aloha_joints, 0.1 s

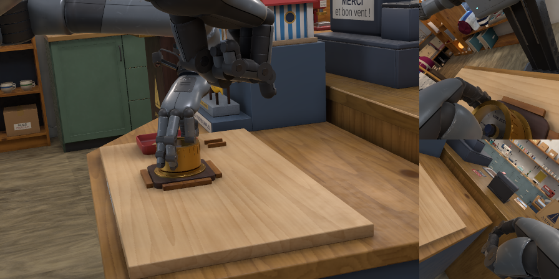R joints 59 87 -28 109 -87 74 -161, 517 -193 1085, 8 3 -100, 92 37 8, 0, tips 35 77 95, 30 110 120, 6 40 65, -13 38 60. L joints 89 72 -87 79 141 -91 -99, 550 282 908, -1 1 -100, 52 85 0, 96, tips 17 11 122, 29 -105 124, 6 -105 125, -13 -41 66. Torso joints 539. Camera 383 -698 1195, 22 94 -26, 97 -24 -7
[1.555, 1.257, -1.527, 1.387, 2.469, -1.584, -1.725, 1.00, 0.017, 0.011, 0.122, 0.029, -0.105, 0.124, 0.006, -0.105, 0.125, -0.013, -0.041, 0.066, 1.035, 1.527, -0.486, 1.910, -1.515, 1.290, -2.816, 0.00, 0.035, 0.077, 0.095, 0.030, 0.110, 0.120, 0.006, 0.040, 0.065, -0.013, 0.038, 0.060, 0.539]

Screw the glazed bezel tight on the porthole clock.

[1.571, 1.424, -1.562, 1.573, 2.483, -1.285, -1.363, 1.00, 0.017, 0.011, 0.122, 0.029, -0.105, 0.124, 0.006, -0.105, 0.125, -0.013, -0.041, 0.066, 1.036, 1.527, -0.485, 1.908, -1.514, 1.290, -2.819, 0.00, 0.035, 0.077, 0.095, 0.030, 0.110, 0.120, 0.006, 0.040, 0.065, -0.013, 0.037, 0.060, 0.538]
